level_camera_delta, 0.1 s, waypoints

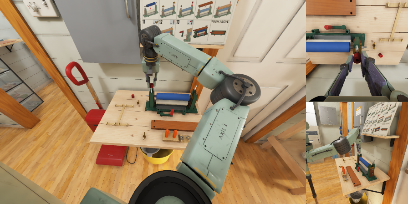R -8 337 517, 1 99 15, -100 0 7, 21. Base. Head 21 43. Camera 539, 0 69 73, 100 0 0

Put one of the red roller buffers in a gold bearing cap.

R500510500500500500494 B500500500 E499499
